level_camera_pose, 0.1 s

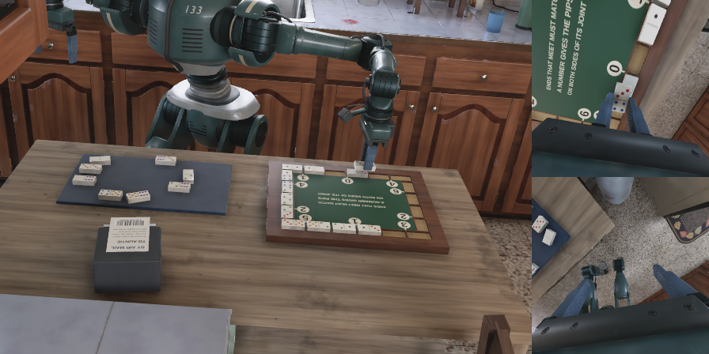R -505 585 1593, 0 100 0, -88 0 48, 110. L 300 734 1382, -4 100 5, -7 -5 100, 24. Base. Camera 1647, 3 50 87, 100 -7 0
R374646648500600500412500548110 L575683595496600505493495600024 B500500500

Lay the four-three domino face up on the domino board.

L583685597497600505501495600015
